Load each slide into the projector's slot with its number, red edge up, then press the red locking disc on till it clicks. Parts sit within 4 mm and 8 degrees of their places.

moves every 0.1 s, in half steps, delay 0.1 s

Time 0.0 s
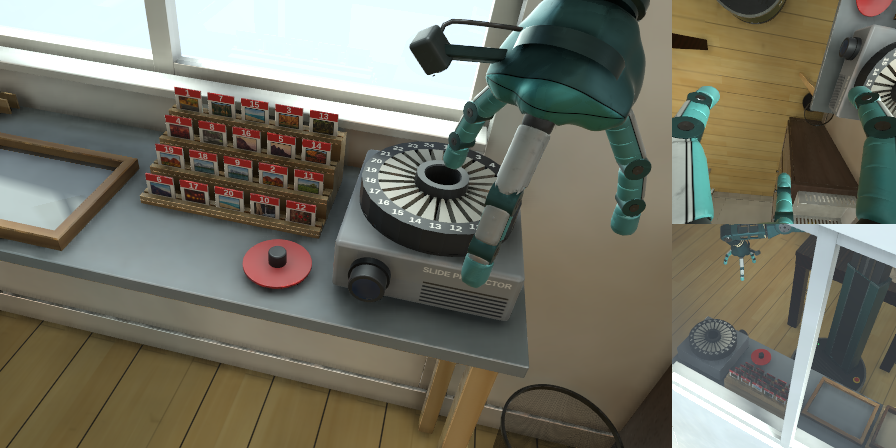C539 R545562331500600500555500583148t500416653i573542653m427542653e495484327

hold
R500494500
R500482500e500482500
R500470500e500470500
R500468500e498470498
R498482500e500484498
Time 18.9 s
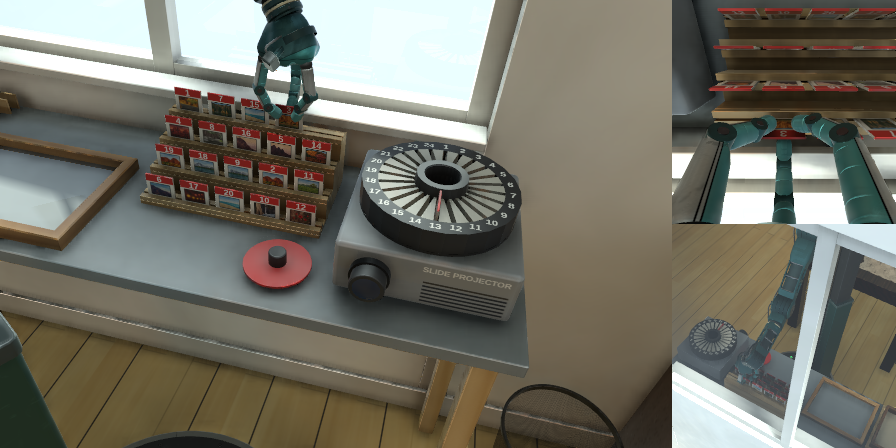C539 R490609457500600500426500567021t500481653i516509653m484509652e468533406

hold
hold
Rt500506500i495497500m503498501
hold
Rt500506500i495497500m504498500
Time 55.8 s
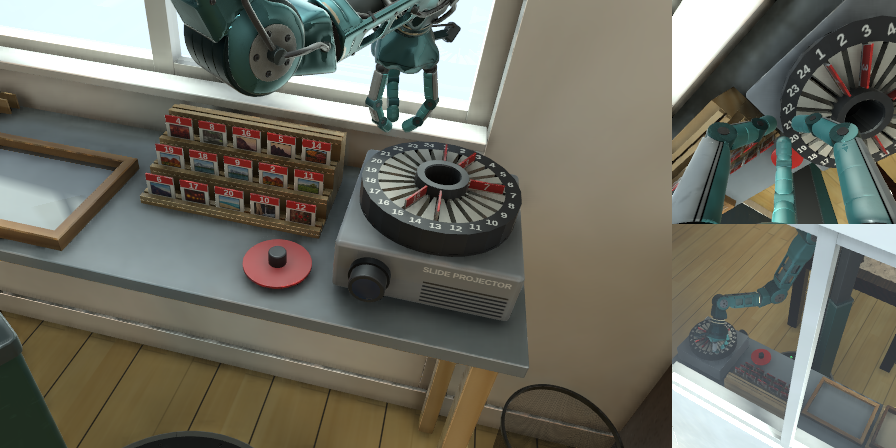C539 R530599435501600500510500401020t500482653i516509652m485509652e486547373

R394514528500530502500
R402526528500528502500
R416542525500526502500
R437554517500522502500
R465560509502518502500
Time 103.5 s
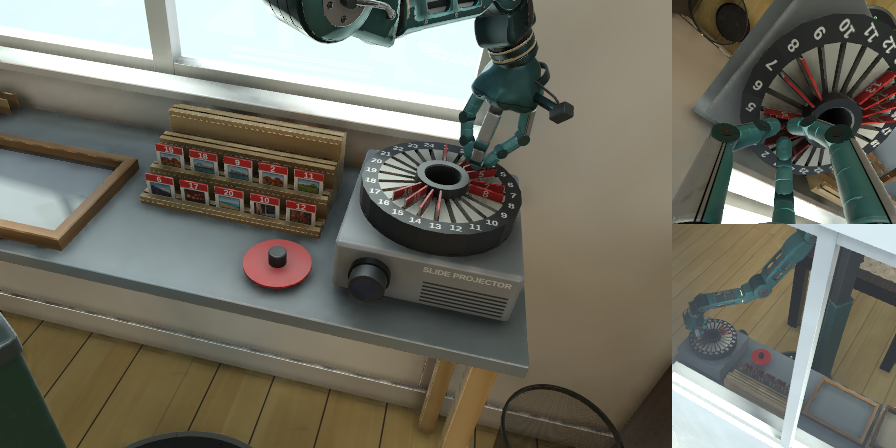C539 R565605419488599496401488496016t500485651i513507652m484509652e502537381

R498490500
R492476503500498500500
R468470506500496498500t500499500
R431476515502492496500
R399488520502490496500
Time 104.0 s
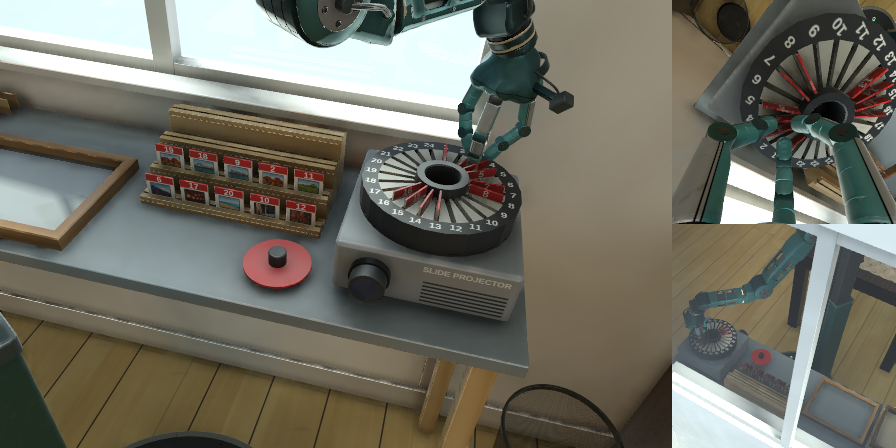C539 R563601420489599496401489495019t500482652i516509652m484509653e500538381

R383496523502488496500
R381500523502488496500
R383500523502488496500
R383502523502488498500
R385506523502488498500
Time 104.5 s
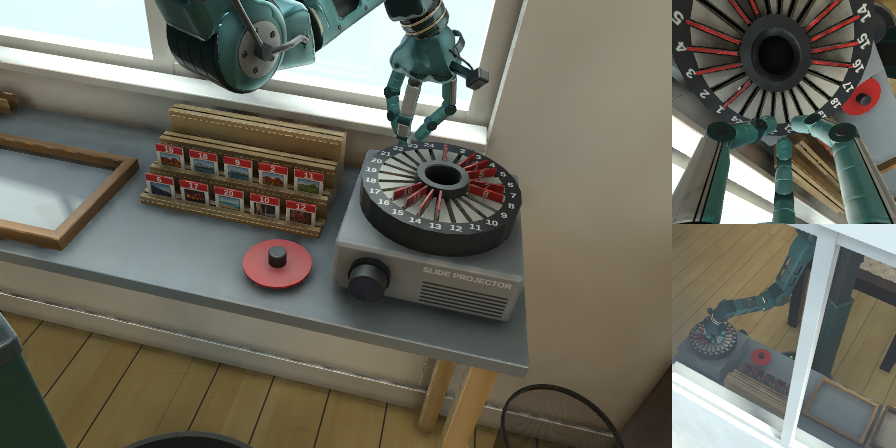C539 R535599426494600497401494485020t500482652i516509652m484509653e480549374

R389518523502490498500
R393538522502490496500
R409558519502488496500
R431576513502488498500
R457578509502492498500
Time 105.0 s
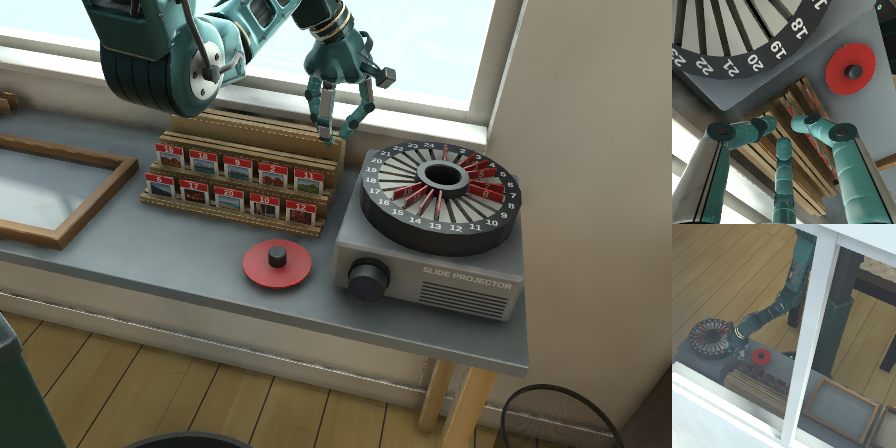C539 R507606432499600498403498475020t500482652i516509652m484509653e467552367

R476574504502494498500
R492562501504496500500
R498552500
R500534500
hold
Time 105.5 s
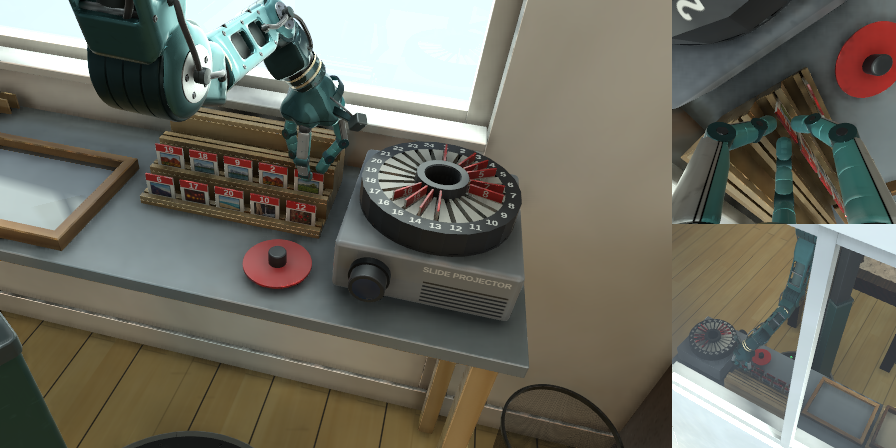C539 R501624433500600500405500470020t500482652i516509652m484509653e466553366

R500502500
hold
hold
Rt500504500i496498500m505497500
hold
Rt500504501i496497500m505497500
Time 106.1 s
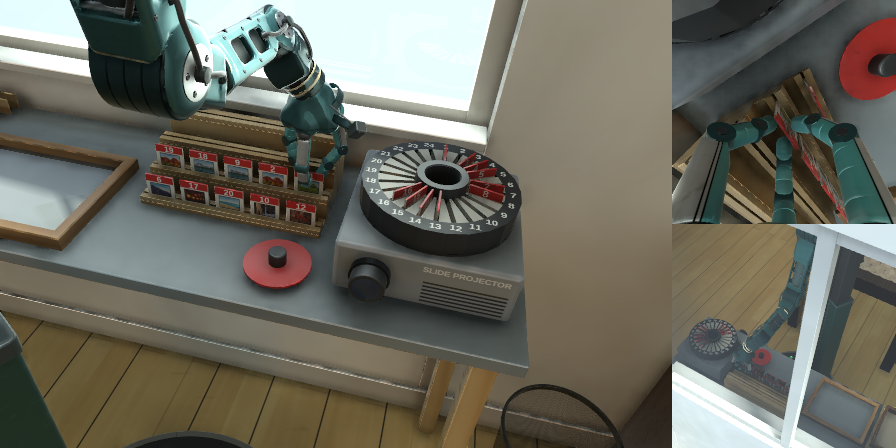C539 R501625433500600500405500470018t500482652i515509653m485509653e466553366

Rt500504501i495497500m505497500
Rt500505500m505497500
Rt500506500i495497500m505497500
Rt500506499i499500499m501499499
Rt500506499
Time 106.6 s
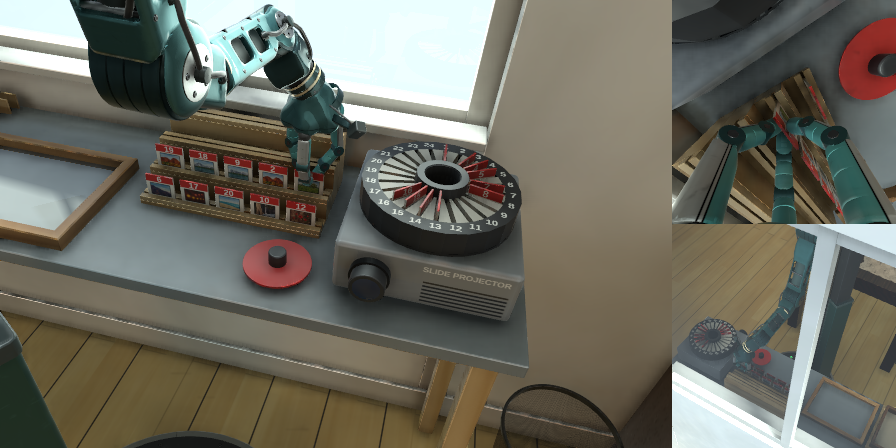C539 R501625433500600500405500470005t500489653i510506654m492505654e466553366

Rt500509495i487492492m513492492
Rt500516489i475486483m524486483
Rt500522484i468481474m531482474
Ri469482475m529483475
R500490500
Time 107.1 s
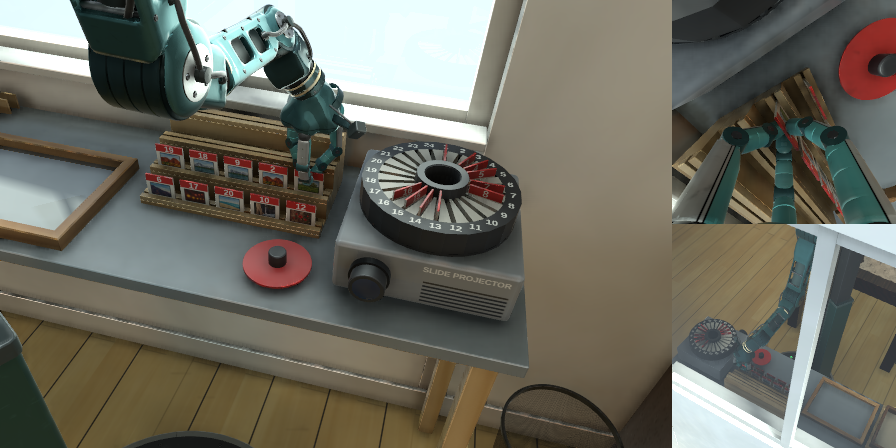C539 R501625433500600500405500470000t500494651i509505652m494503652e466553366

R500474500
R504450500498508500500
R510426495498522500500
R521410488498532500500
R532404477498538500500
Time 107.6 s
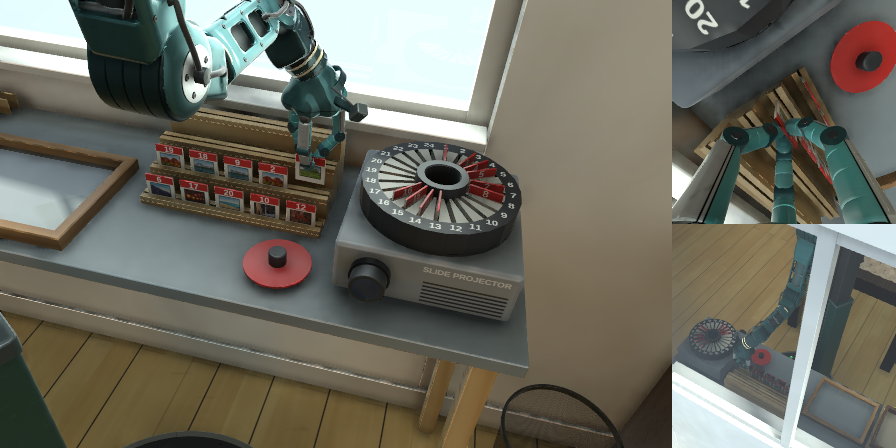C539 R502616433500600500403500477000t500494651i509505652m495503652e466553366

R550408468498540500500
R563418459496540502500
R575438452496540502500
R586464445496542502500
R594486439496542500500
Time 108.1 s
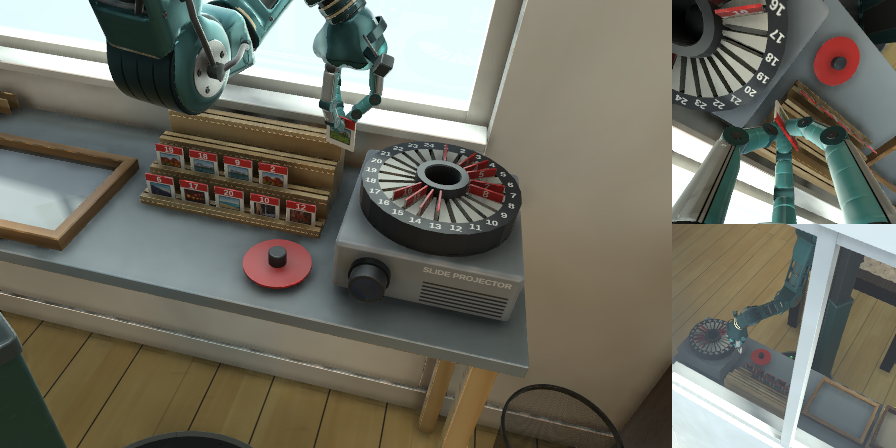C539 R515594424498600499401499511000t500494651i509505652m495503652e470552369

R595498436498540500500
R595502436498540500500
R596502438498540500500
R594502439498540500500
R592502441498538500500
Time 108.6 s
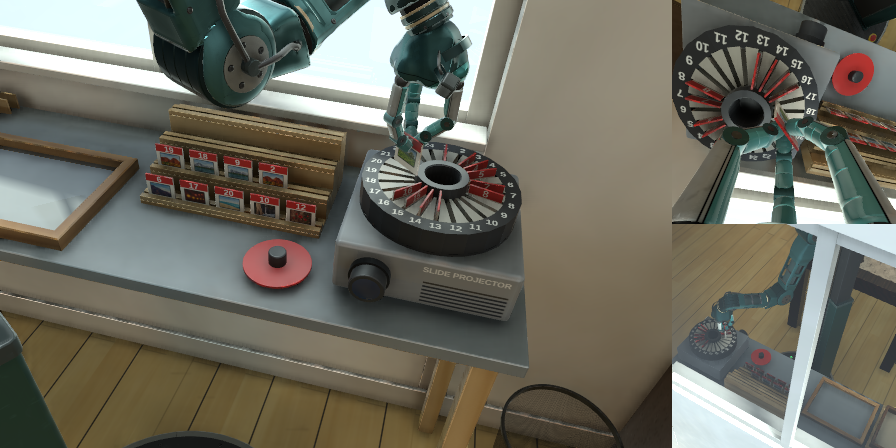C539 R539593408496600498411497546000t500494651i509505652m495503652e481549371

R578502448498534500500
R557500463498524500500
R531500480498514500500
R511500491
hold
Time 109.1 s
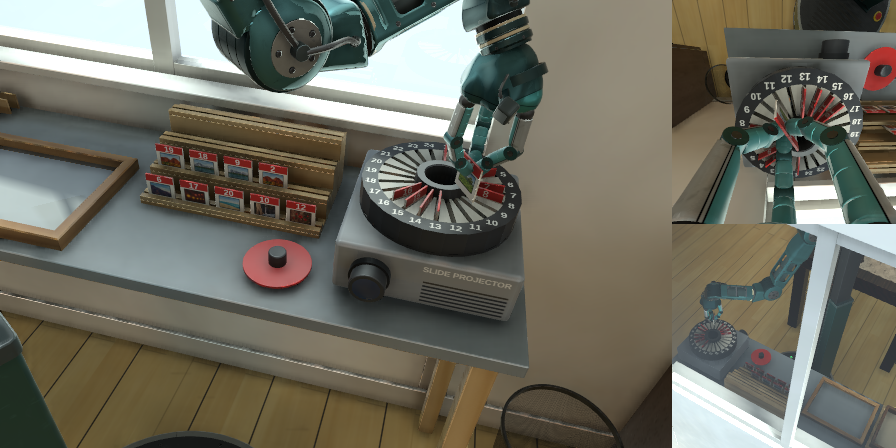C539 R556593396494600498426497567000t500494651i509505652m495503652e493545372

R498500500500500498500
hold
hold
R502502500502500500500
R500506498502500498500
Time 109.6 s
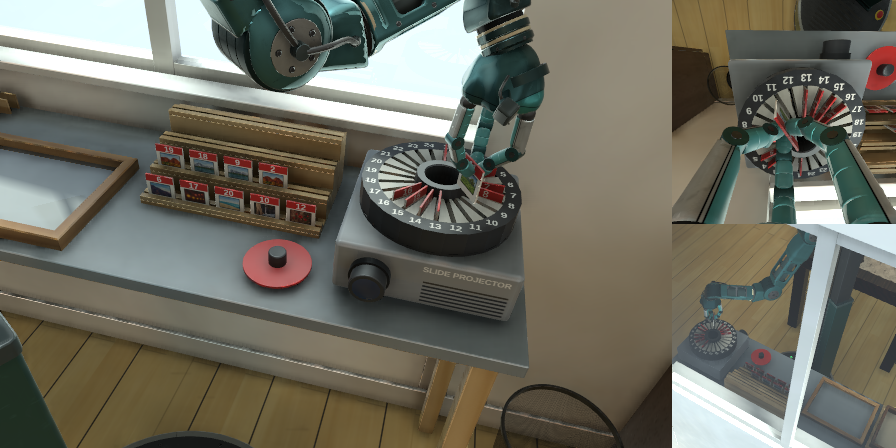C539 R556594396495600498426498567000t500494651i509505652m495503652e492545372

R500508496504500498500
R500508498
R500514498
R498520500
R498522502
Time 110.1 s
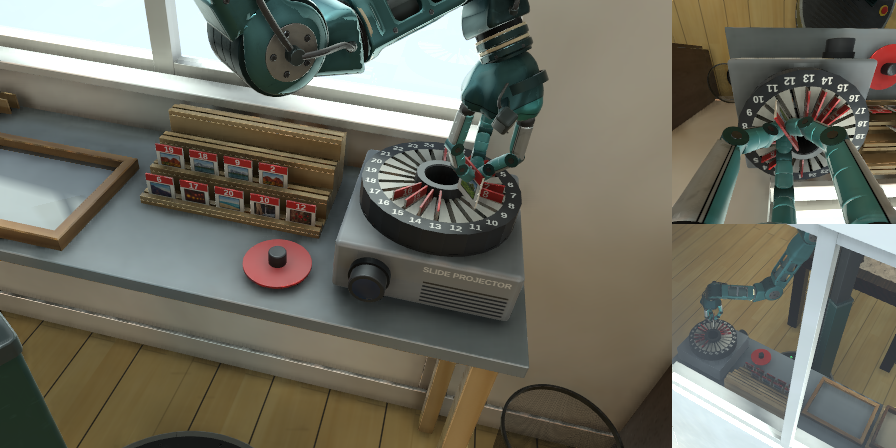C539 R556596396496600500426497567000t500494651i509505652m495503652e491546371

R498520506
R498520504
R500520502500502498500
R500524500
R500528498
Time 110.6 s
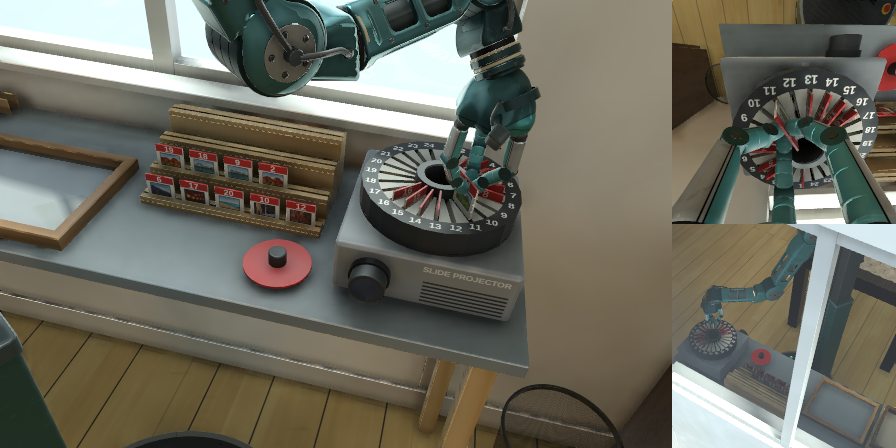C539 R556601396497600500426497568000t500494651i509505652m495503652e491546371

R500528498
R500524498
R500514500
hold
hold
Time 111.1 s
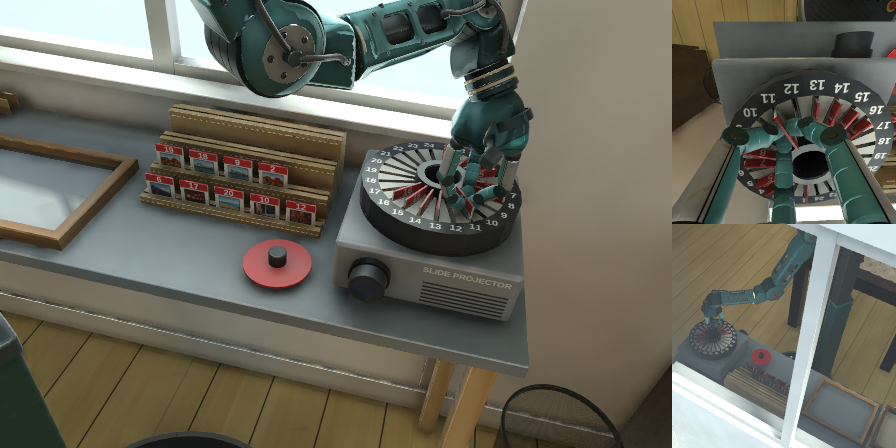C539 R556607396497600500427498568000t500494651i509505652m495503652e491546370

hold
Rt500518488i473484479m526485479
Rt500507494i485491489m512493490
Rt500493500i501500498m496502499
Rt500489501i507504500m490506501
Rt500488502i507504501m489507502
Ri506504501m490506502
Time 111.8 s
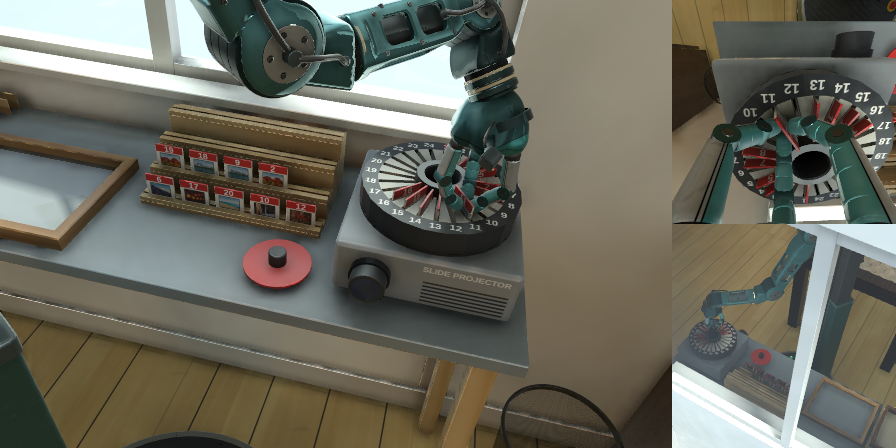C539 R556607396497600500427498568012t500485652i513507652m489507651e491546370

Rt500498501i502501501m497502501
hold
R500492500t500501500
R500476500
R488462505504508496500
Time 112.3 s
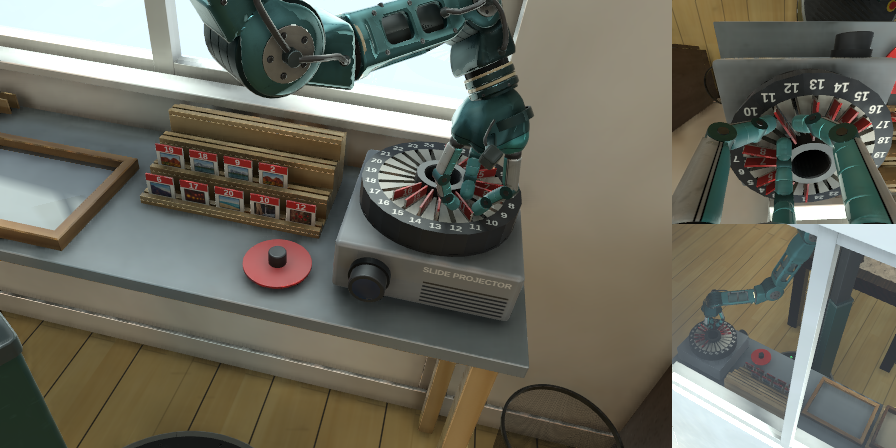C539 R556606396497600500427498568021t500481653i516509653m483510653e491546370

R469460514507526489500
R446470526513542485500
R431484535517554483500
R423496538525556482500
R425502538531554482500
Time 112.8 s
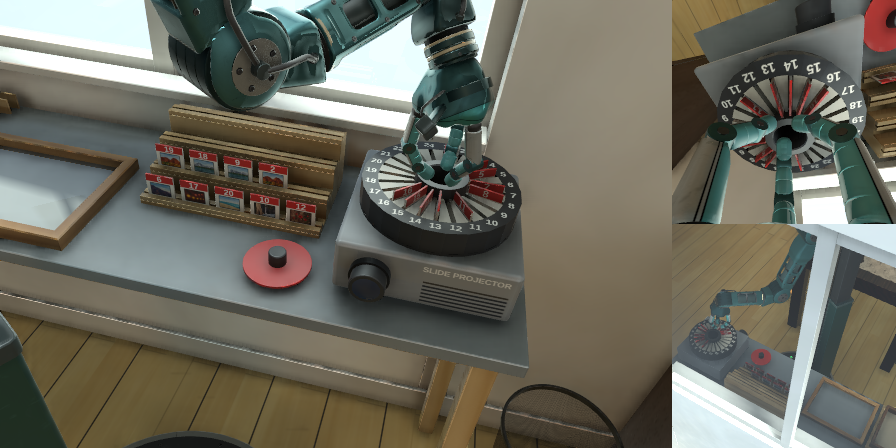C539 R545599402511599510452497587021t500481653i516509653m483510653e483549369

R427502536537552483500
R430502533541548487500
R430502531546546492500
R430502533548544498500
R429502536547544508500
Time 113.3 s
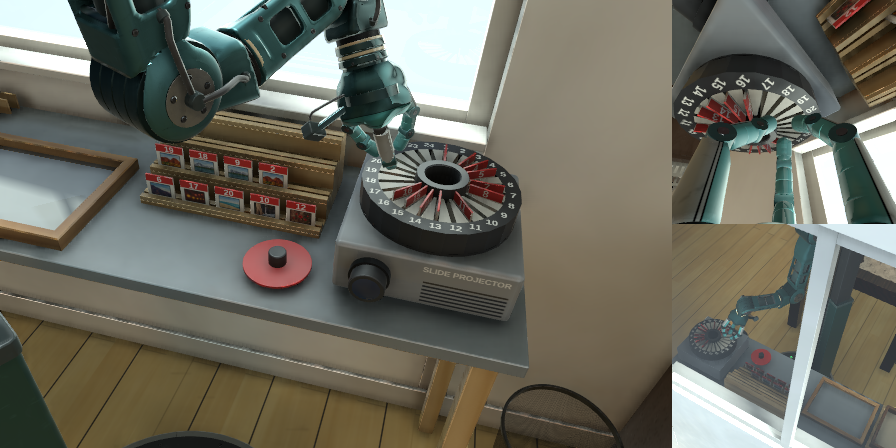C539 R527599412532589533491468594021t500481653i516509653m483510653e468553359

R427504538546544519500
R427508540542544527500
R427514542535542535500
R429520542527542544500
R431528541518542549500
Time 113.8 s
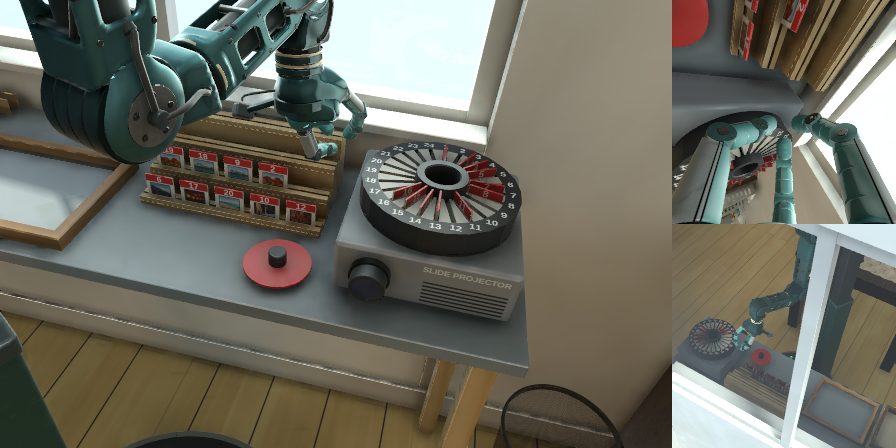C539 R508601422533581549535441573021t500481653i516509653m483510653e462554351

R435532541506542550500
R437536539498544548500
R443538537488544547500
R450540534475542542500
R462542531465540537500
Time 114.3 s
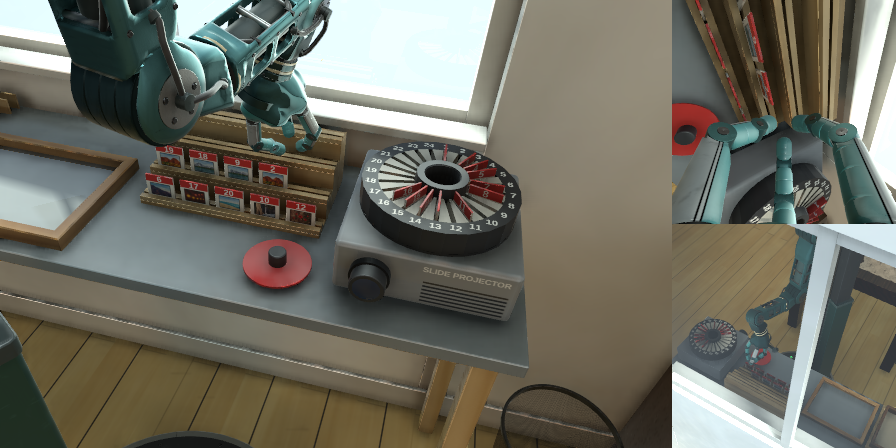C539 R491610431516591538580465549021t500481653i516509653m483510653e465554358

R472542524456536531500
R483540517458530523500
R493536511463522517500
R498536502475512510500
R502536500
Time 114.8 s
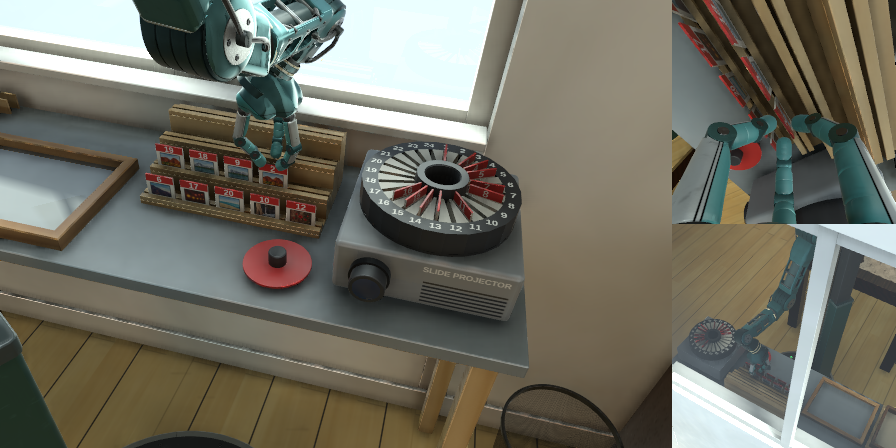C539 R486621435501600502595498531021t500481653i516509653m483510653e474548379

R500528498
R500514498
hold
hold
hold
Rt500505500i495497500m505497500
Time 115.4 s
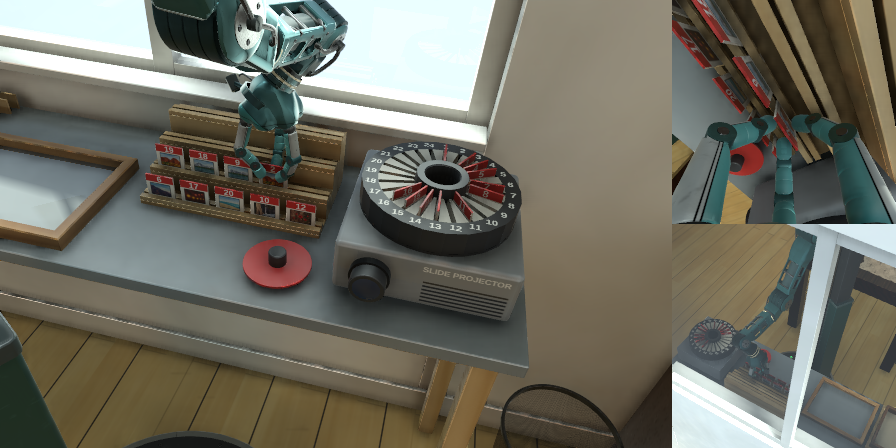C539 R486625435500600500595500531021t500481653i516509653m483510653e476546384

hold
Rt500505500i494497499m506497499
Rt500505500i494497499m506497499
Rt500505500i495497500m505497500
Rt500505500i499500500m505497500
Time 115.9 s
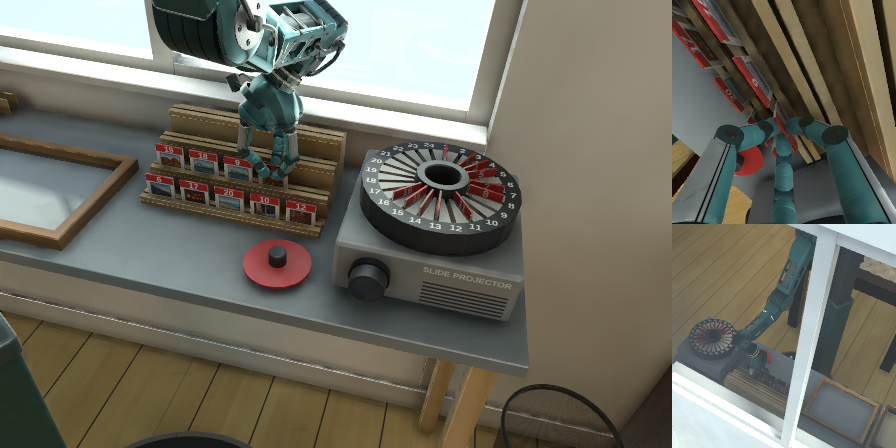C539 R486625435500600500595500531007t500488653i510506653m490506653e476546384

Rt500506499i500500499m500500499
Rt500505497i492496496m506496496
Rt500513492i480489488m517490488
Rt500520487i471483479m527485480
R500490502t500522485i469482475m528484477
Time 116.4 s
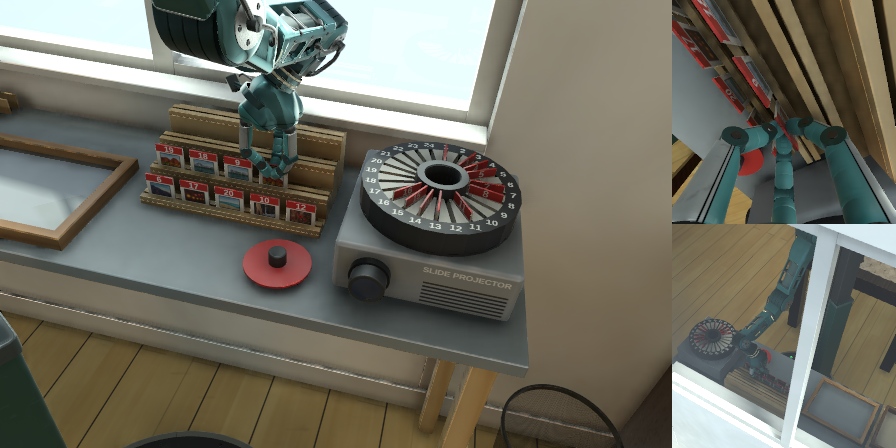C539 R486625435500600500595500531000t500493652i509505653m494504651e476546384

R500476500
R504456500504512500500t500521486
R512436497508532499500
R528424496510550497500
R548422492508558499500
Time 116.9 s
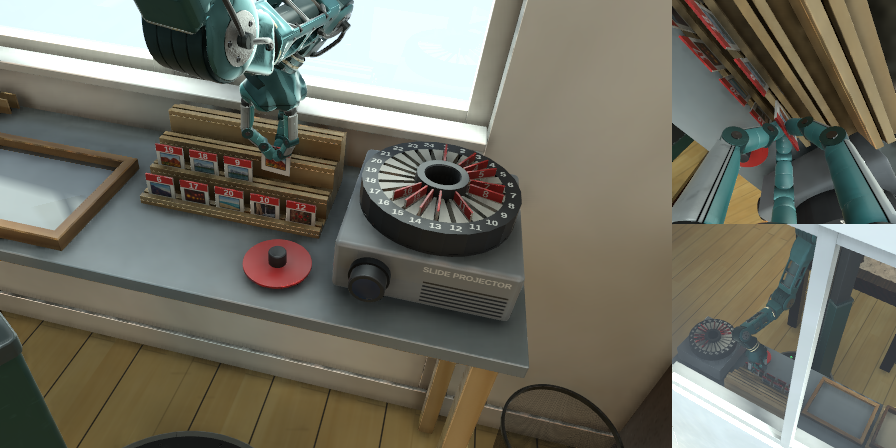C539 R487615435501600504599498517000t500494651i509505652m494503651e475548379

R566428493506564500500
R582438494500564502500
R590446493496566502500
R592448493496566502500
R594456491496566502500
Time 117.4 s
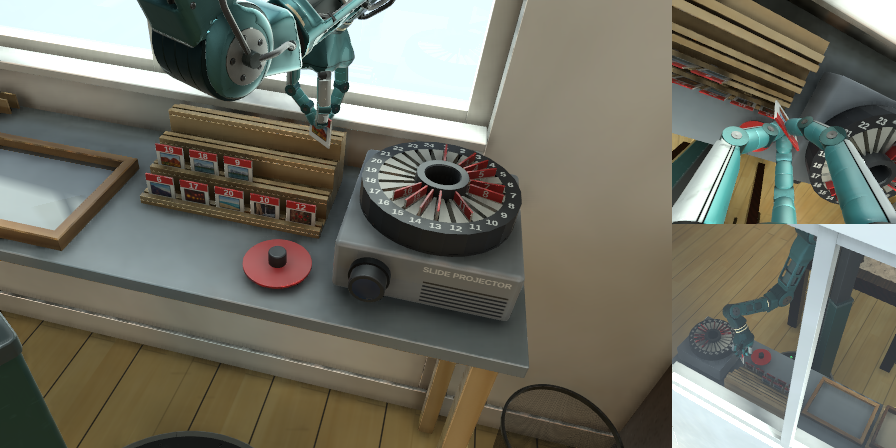C539 R506598433503600504592499461000t500494651i509505652m494503651e479549373

R597468488498564500500
R602484490498564498500
R606494490500566498500
R606500490500566498500
R606504490500564498500
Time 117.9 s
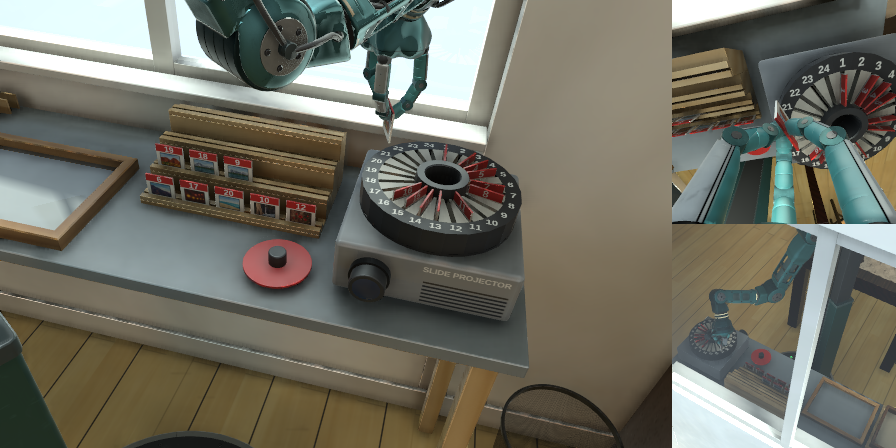C539 R532593430503600500555499417000t500494651i509505652m494503651e489546374

R602504490500562496500
R592502491500556496500
R574502492500546496500
R552502494500532496500
R528502498500518498500
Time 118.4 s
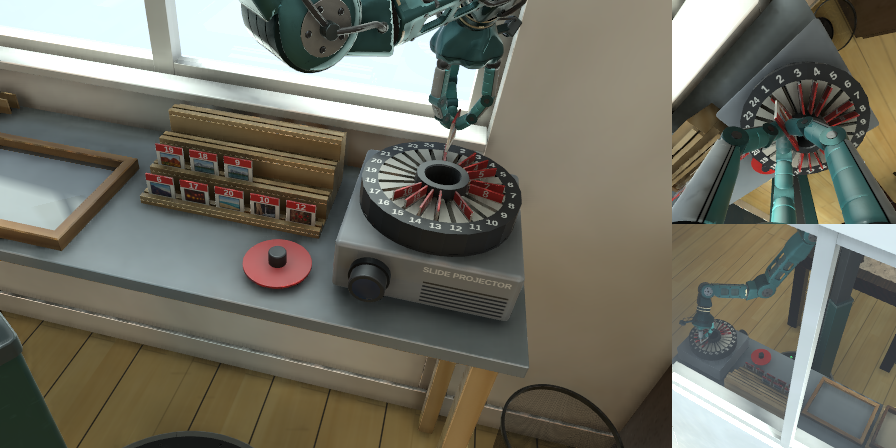C539 R555593427504600498509498400000t500494651i509505652m494503651e499541375

R510500499
hold
hold
R498500500500500498500
R500502500
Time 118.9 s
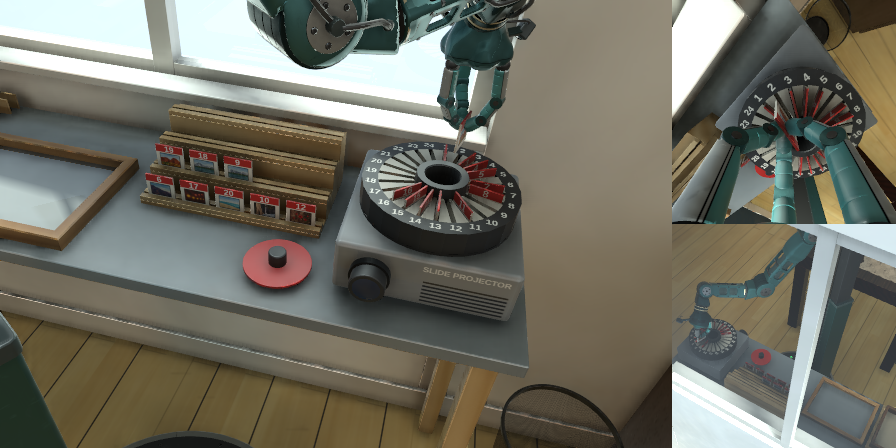C539 R557593427504600498504498400000t500494651i509505652m494503651e500540375

R502506502498500500500
R502512504498500502500
R502518504498500502500
R500522502
R500520498
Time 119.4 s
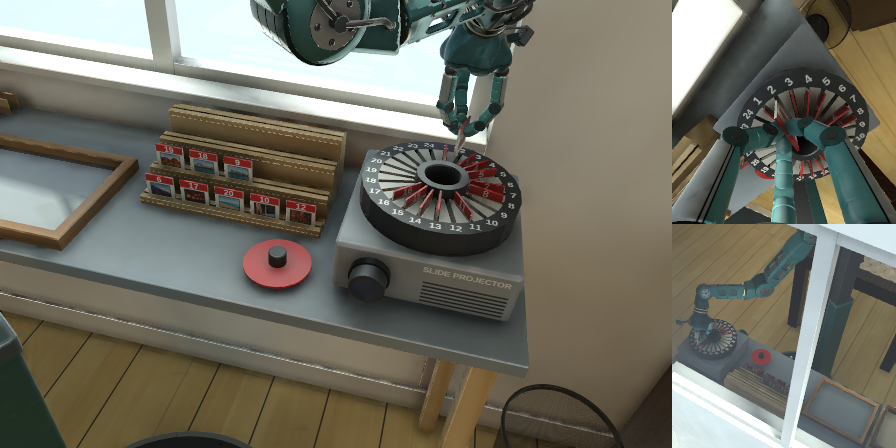C539 R558596427503600496504496400000t500494651i509505652m494503651e501540376

R498520496
R498520496
R498520498
R500522500
R500524502
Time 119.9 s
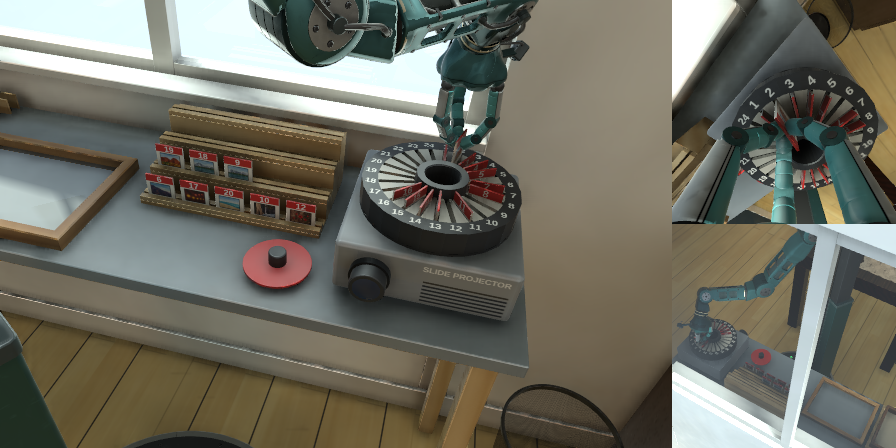C539 R557602427503600496504496400000t500494651i509505652m494503651e501540375

R502516502
hold
hold
hold
Rt500518488i472484478m524486480
Rt500507494i485491489m512493490
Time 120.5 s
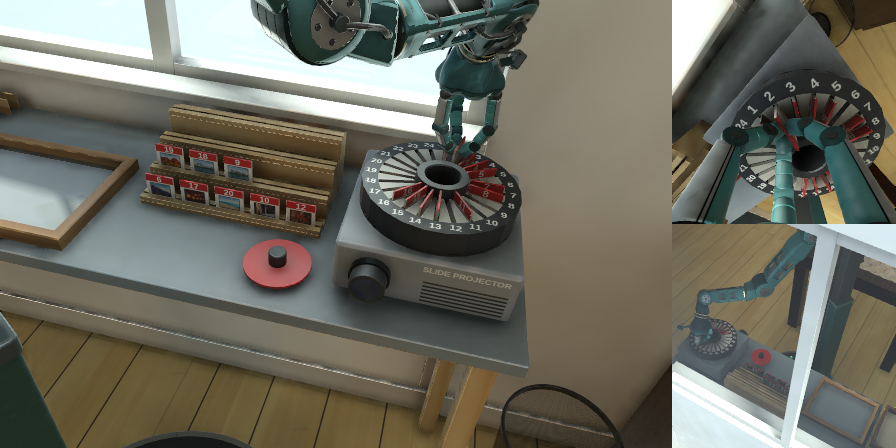C539 R557604427503600497504496400000t500494651i509505652m494503651e501540376

Rt500493500i501500498m496502499
Rt500489501i507504500m490506501
Rt500488502i507504500m489506502
Rt500492502i506504501m490506503
Rt500498501i502501501m497502501
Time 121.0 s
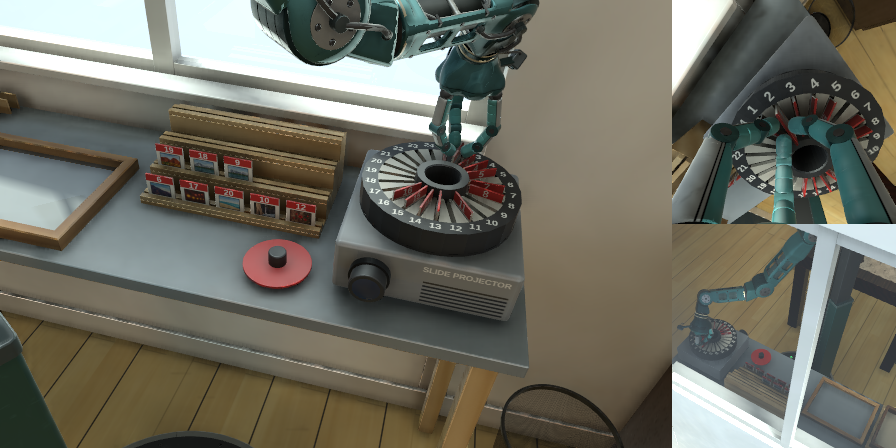C539 R557604427504600497504496400016t500483652i514508652m487508651e501540376

hold
R498492500
R494478500500498500500t500501500m501499501
R472472504500492502500m501500500
R436476509500484502500
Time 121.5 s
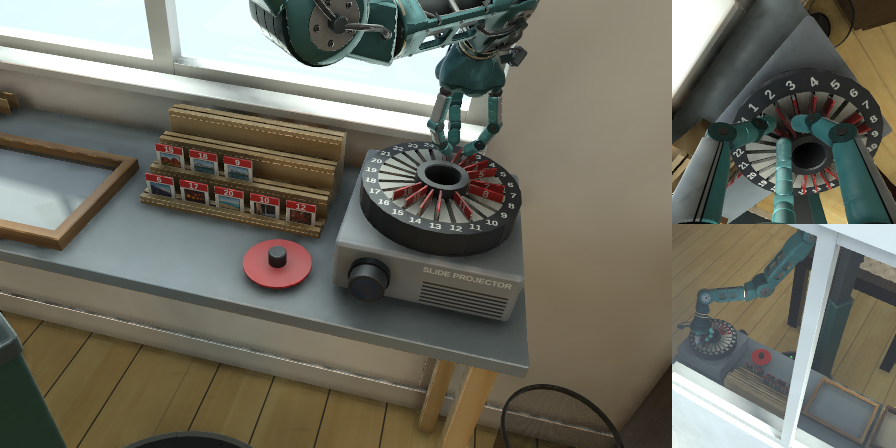C539 R557602427504600497504496400021t500481653i516509653m483510653e500540375

R407486513500478502500
R393494516502474500500
R389498517502474502500
R389500515500474502500
R391504514500474502500
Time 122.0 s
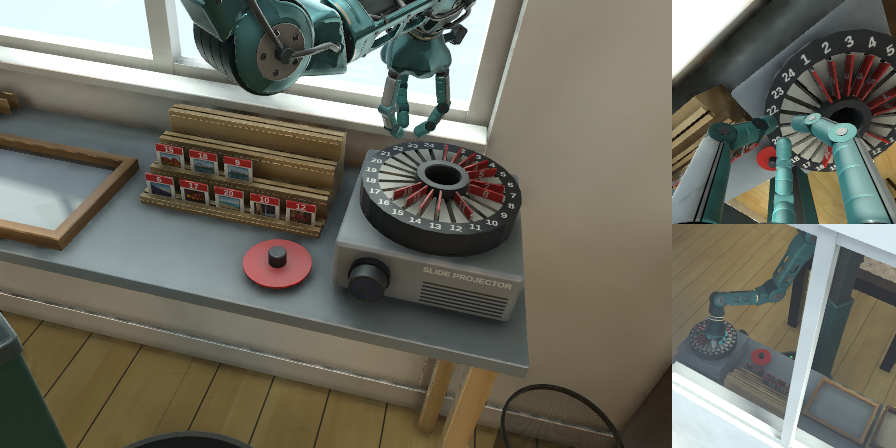C539 R535599431504600498523498403020t500482653i516509653m484509652e487547372

R391508514500472502500
R393514516500472504500
R393522516500474504500
R393528514500474504500
R395530514500474502500
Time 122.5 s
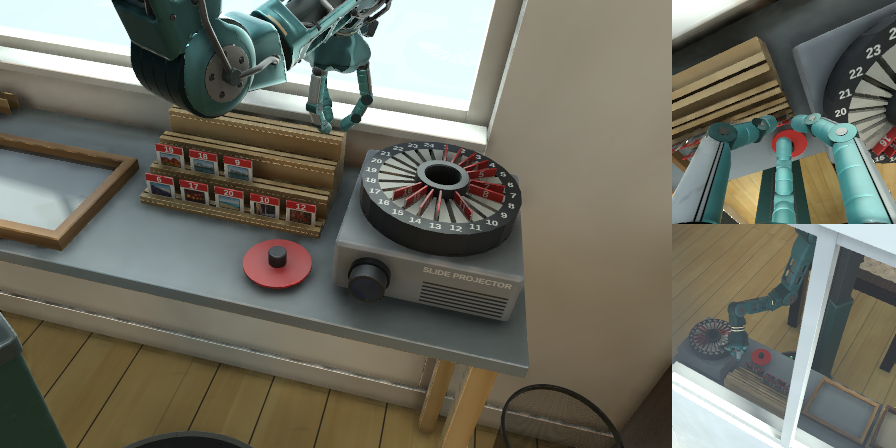C539 R506602435503600499546498411020t500482653i516509653m484509652e474552367

R397534516502474502500
R397536514502474502500
R403538514500474504500
R417544510500476504500
R438550509500480502500
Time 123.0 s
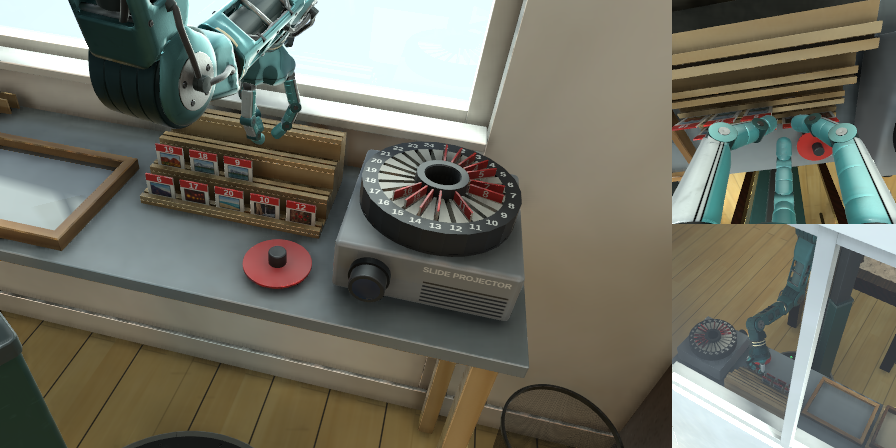C539 R480610438502600500565499424020t500482653i516509653m484509652e466553364

R464556505502486502500
R486552503502490502500
R496544500
R500530500
R500516500
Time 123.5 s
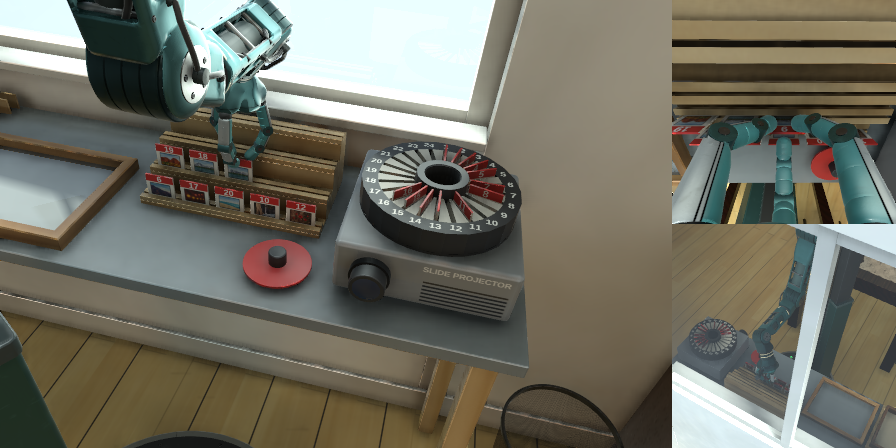C539 R471623440501600500574500433020t500482653i516509653m484509652e465553366

hold
hold
hold
Rt500506500i495497500m504498500
hold
Rt500506500i495497500m504497500
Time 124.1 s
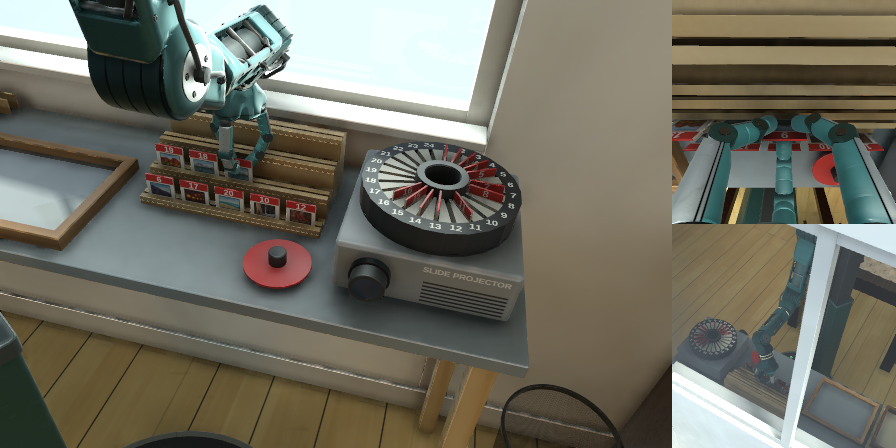C539 R471625440500600500574500433018t500483653i515509653m485509652e466553366

Rt500506500i494497500m505497500
Rt500506500i494497500
Rt500506499i494497499m505497499
Rt500505497i493496496m507496496
Rt500513491i483490487m519489487
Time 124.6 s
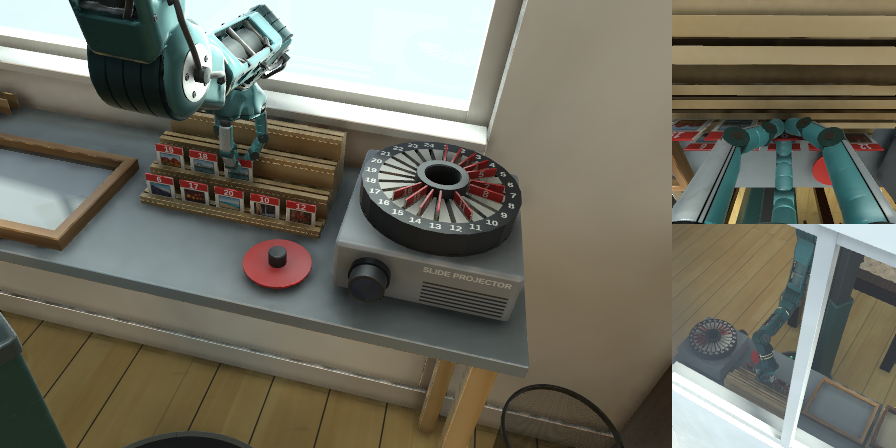C539 R471625440500600500574500433003t500492653i508505654m489506653e466553366

Rt500521486i474485478m528484478
Rt500523484i472484476m530483475
R500490500t500521486m529483477
R500472500
R508450497500504500500
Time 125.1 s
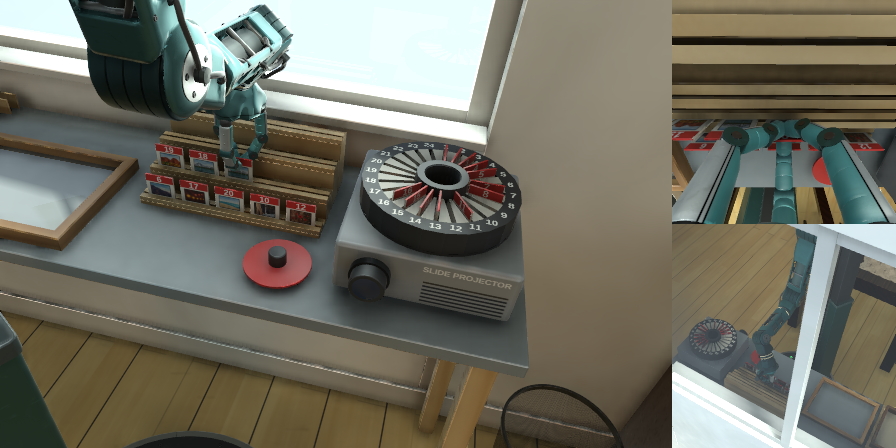C539 R471625440500600500574500433000t500494651i506503652m491505652e465553366

R519428492498510500500
R541420485498514500500
R566426475498514500500
R585440463498514500500
R597450460496516500500
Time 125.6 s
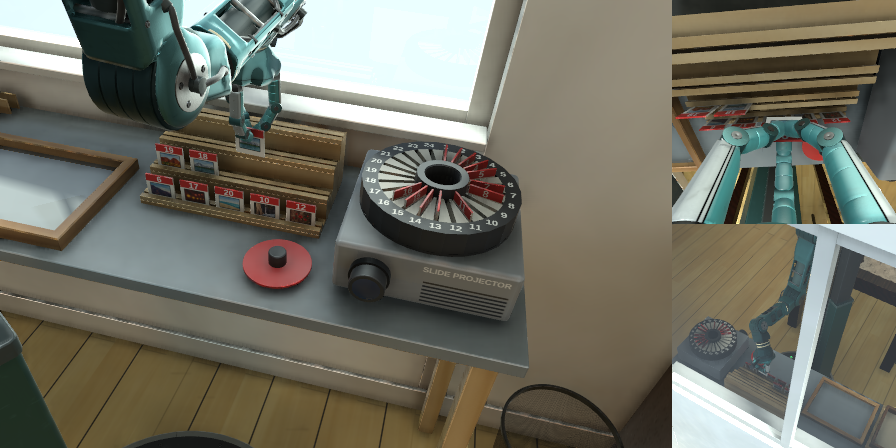C539 R479608437500600500568500427000t500494651i506503651m491505652e466553363

R603456458496516500500
R603458460498516500500
R603460458498516500500
R605464458496516500500
R607474458496516500500
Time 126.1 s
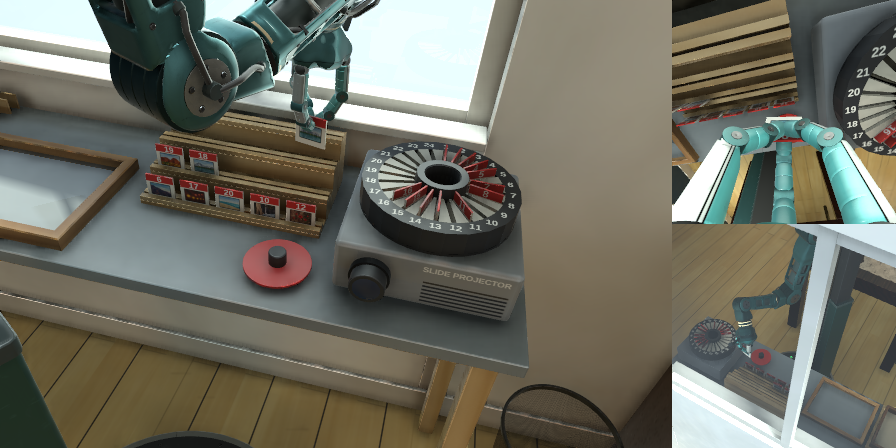C539 R504596426499600499557500418000t500494651i506503651m491505652e472552363

R609486457498516500500
R609496455498516500500
R611500455496516500500m529484476
R609502455498516500500
R611502455498516498500
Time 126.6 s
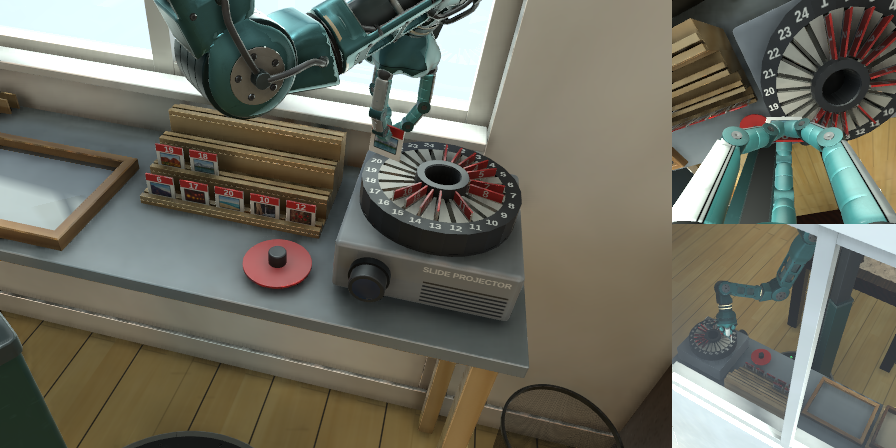C539 R532593414497600497545499411000t500494651i506503651m491505652e486549366

R607502456498516498500
R605500458498514500500
R589502463498512500500
R566500473498510500500
R537500485500506498500
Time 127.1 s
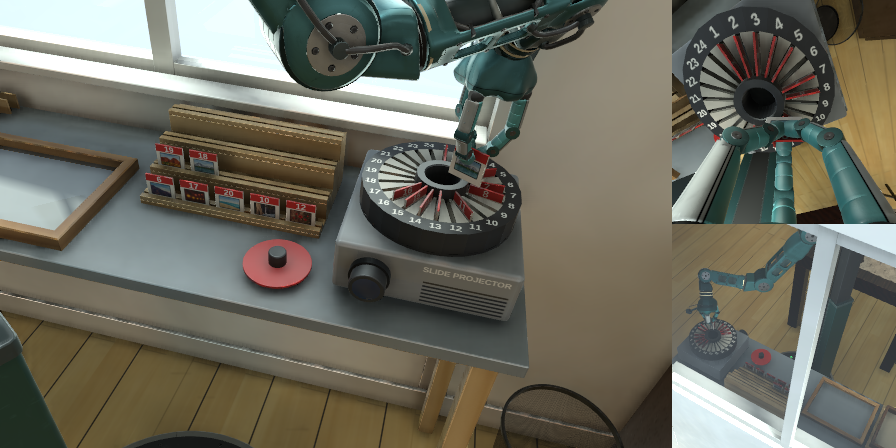C539 R558593403496600496533498406000t500494651i506503651m491505652e505540366

R514498495
R502500500t499520487m530484476
hold
Rm530484476
R500502500m530484476
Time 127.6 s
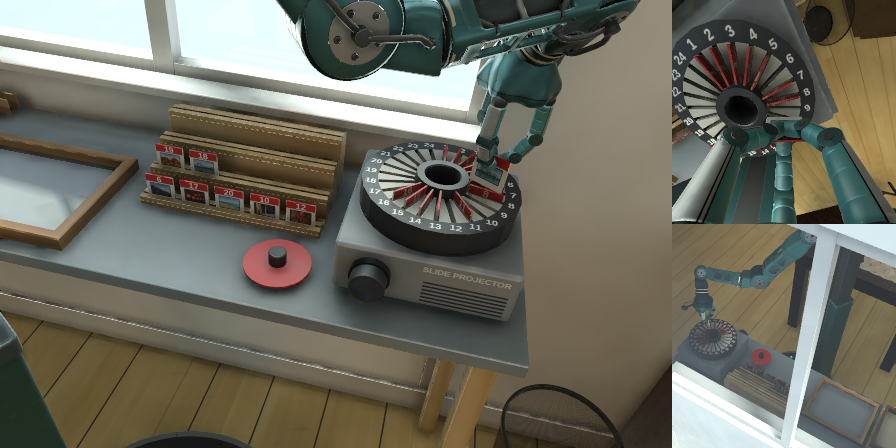C539 R563593401497600496530498405000t500494651i506503651m491505652e508538366

R500506500502502498500t499520487m530484476
R502510498504502498500t499520487m530484476
R502510498504502498500t499520487m530484476
R500512498t499520487m530484476
R500518500t499520487m530484476
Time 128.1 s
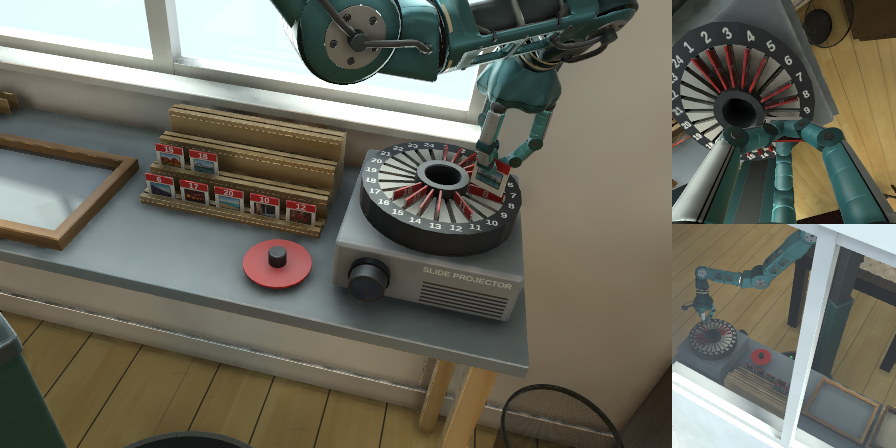C539 R564595401498600498529499404000t500494651i506503651m491505652e507539365

R498522502t499520487m530484476
R496522504t499520487m530485475
R494520504502500500500t499520487m530485475
R496520502t499520487m530485475
R500520500m530485476
